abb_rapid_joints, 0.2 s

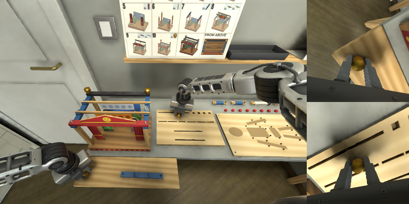R joints 79 28 -117 66 -86 56 -118, 510 -205 44, 0 0 -100, -37 -93 0, 26. L joints 40 65 -87 117 49 -64 100, 276 266 17, -1 0 -100, 62 -79 0, 26. Torso joints 481. Base. Head -7 47. Camera 119 -10 593, 68 -8 -73, -12 -99 0
T_ROB_R: MoveAbsJ [78.6,27.6,-117.3,66.5,-86.4,56.3,-118.0], vmax, fine, tool0;
T_ROB_R: g_MoveTo 25.9;
T_ROB_L: MoveAbsJ [40.2,64.6,-87.4,117.3,49.0,-64.2,100.1], vmax, fine, tool0;
T_ROB_L: g_MoveTo 25.9;
Set_torso [480.6];
Set_base [0.0,0.0,0.0];
Set_head [-6.9,47.1];

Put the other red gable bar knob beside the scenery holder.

T_ROB_R: MoveAbsJ [77.8,27.2,-117.3,65.4,-86.5,55.7,-118.1], vmax, fine, tool0;
T_ROB_R: g_MoveTo 19.4;
T_ROB_L: MoveAbsJ [40.2,64.6,-87.4,117.3,49.1,-64.3,100.1], vmax, fine, tool0;
T_ROB_L: g_MoveTo 19.8;
Set_base [-0.1,0.0,0.0];
